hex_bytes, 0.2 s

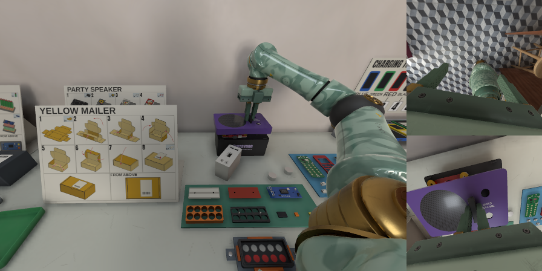R 185 274 535, -2 100 -1, 100 2 4, 12. L -424 302 -339, 0 100 1, 20 -1 98, 110. Base. Head -44 34. Camera 1260, 0 56 83, 100 0 0

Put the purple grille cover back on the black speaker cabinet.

8588128267F77EF821FFF800800800800800800000800800800800800
